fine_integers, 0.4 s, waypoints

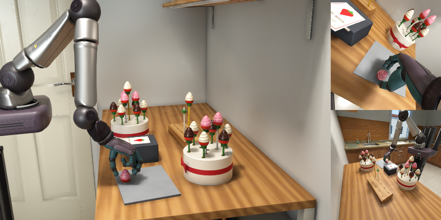R 400 -227 45, 0 0 -100, 100 0 0, 45, tips 15 16 125, 24 77 125, 6 76 125, -10 40 66, -22 39 60. Base. Camera 289 -1302 550, 22 94 -26, 97 -24 -3
39969,-22722,4481,22192,22202,-43,4518,1491,1644,12459,2380,7683,12544,607,7641,12512,-987,3981,6598,-2151,3867,5984,0,0,0

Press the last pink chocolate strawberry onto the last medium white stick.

39958,-22685,3028,22187,22182,-41,1440,1542,2850,12333,2346,6757,12467,607,6784,12441,-989,4029,6492,-2140,3915,5888,-5,-15,0
